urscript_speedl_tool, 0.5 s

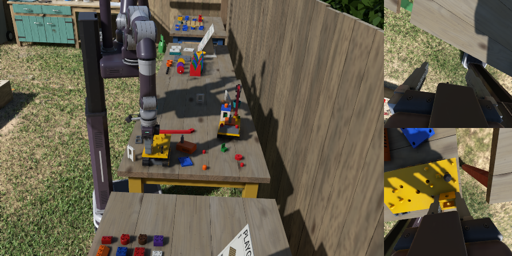R -159 782 1296, -1 100 1, -3 1 -100, 36. L -291 607 2317, 0 100 0, 26 0 -97, 94. Base. Camera 1677, 2 46 89, 100 -4 0

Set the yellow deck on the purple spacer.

speedl(in_tool([-0.001, 0.001, 0.016, 0.00, 0.00, -0.02]), a=5) # right
rq_move(255) # right
speedl(in_tool([0.000, 0.000, 0.000, 0.00, 0.00, 0.00]), a=5) # left
rq_move(0) # left
set_base([0.000, 0.000, 0.000])
